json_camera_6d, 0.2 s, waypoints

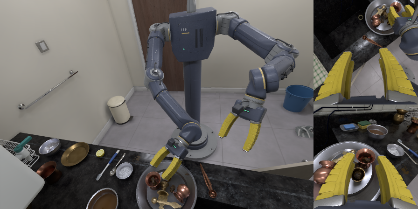R 9 299 672, -64 75 -14, -62 -40 67, 59. L 290 140 565, -26 93 27, -65 -38 66, 71. Camera 717, -16 -78 -61
{"right": {"position": [0.009, 0.299, 0.672], "rotation": [-0.450, -0.522, -0.724, -0.618, -0.403, 0.675], "gripper": 0.059}, "left": {"position": [0.290, 0.140, 0.565], "rotation": [-0.710, 0.003, -0.704, -0.653, -0.375, 0.657], "gripper": 0.071}}

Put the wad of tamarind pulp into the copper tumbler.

{"right": {"position": [0.026, 0.266, 0.670], "rotation": [-0.509, -0.448, -0.735, -0.621, -0.400, 0.674], "gripper": 0.058}, "left": {"position": [0.290, 0.140, 0.565], "rotation": [-0.710, 0.004, -0.704, -0.653, -0.375, 0.658], "gripper": 0.070}}
